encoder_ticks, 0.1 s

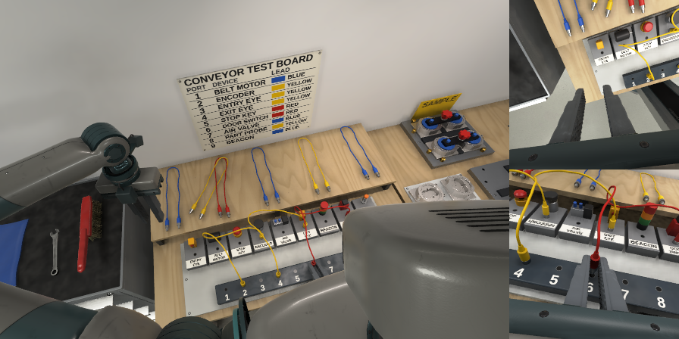R joints -19 27 -74 125 -68 -75 76, 258 -60 934, 86 8 -51, 9 -100 0, 14. L joints 117 65 -121 126 102 -85 47, 428 361 1209, -16 3 -99, -17 -99 0, 30. Torso joints 935. Base. Camera 78 122 1861, 54 -7 -84, -23 -97 -6
1835,2359,1206,3472,1275,1199,2912,14,3376,2785,676,3484,3211,1082,2584,30,935,0,0,2048

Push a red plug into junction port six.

1835,2360,1207,3466,1273,1201,2919,0,3376,2785,676,3484,3211,1082,2584,30,935,0,0,2048
